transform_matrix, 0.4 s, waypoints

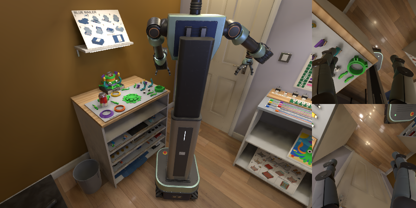R 424 -592 1077, 0 0 -100, 0 100 0, 126, tips 0 -75 146, 12 74 147, -12 74 147. L 542 171 1004, 0 0 -100, -1 -100 0, 126, tips 0 74 146, 12 -72 147, -12 -72 147. Base. Camera -1016 177 1625, 84 3 -54, 5 -100 1
right matrix: -1.000 0.000 -0.002 0.424 0.000 1.000 0.003 -0.592 0.002 0.003 -1.000 1.077; gripper: 0.126; thumb: 0.000 -0.075 0.146; index: 0.012 0.074 0.147; middle: -0.012 0.074 0.147
left matrix: 1.000 -0.007 -0.003 0.542 -0.007 -1.000 0.003 0.171 -0.003 -0.003 -1.000 1.004; gripper: 0.126; thumb: 0.000 0.074 0.146; index: 0.012 -0.072 0.147; middle: -0.012 -0.072 0.147
base: 0.000 0.000 0.000

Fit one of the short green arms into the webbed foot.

right matrix: -1.000 0.000 -0.001 0.424 0.000 1.000 0.001 -0.592 0.001 0.001 -1.000 1.077
left matrix: 0.980 -0.201 0.000 0.519 -0.201 -0.980 -0.002 0.235 0.000 0.002 -1.000 1.000; gripper: 0.095; thumb: 0.000 0.058 0.146; index: 0.012 -0.052 0.147; middle: -0.012 -0.052 0.147
